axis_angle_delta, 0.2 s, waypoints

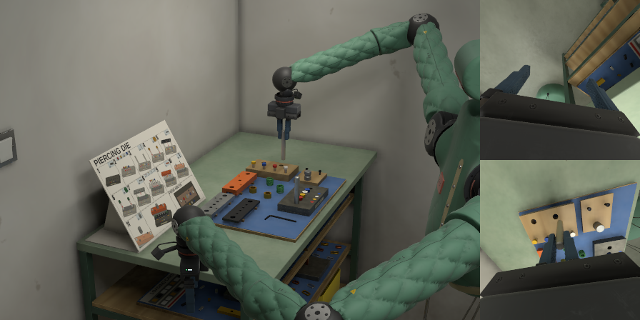R 534 -716 159, 0 0 -100, -91 42 0, 15. L 814 91 -3, 0 0 -100, 0 -100 0, 110. Base. Camera 682 1642 960, 0 -94 -35, -100 0 0

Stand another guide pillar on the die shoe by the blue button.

right position: -1.7 4.2 1.1; rotation: 0.57 0.78 0.26 0.2; gripper: 0.0
left position: 0.0 0.0 0.0
base: 0.0 0.0 0.0
